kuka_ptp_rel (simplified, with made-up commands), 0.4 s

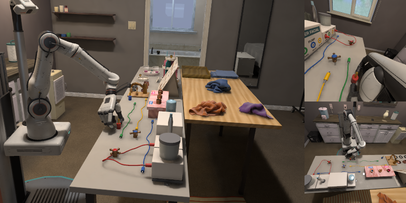R joints -22 7 124 -66 85 140, 495 -12 11, 33 -15 -93, -42 -91 0, 24, tips 24 34 155, 24 98 156, 9 62 105, -14 57 94, -30 56 84. Torso joints 350. Base. Camera 547 -1403 672, 9 94 -34, 100 -8 4

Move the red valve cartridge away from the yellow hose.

PTP_REL {A1 0.18, A2 -0.01, A3 0.01, A4 -0.04, A5 -0.12, A6 -0.06}
GRIP(23.1)
SET_thumb({thumb_x 1.3, thumb_y 4.1, thumb_z 0.0})
SET_index({index_x 0.8, index_y -2.4, index_z 0.1})
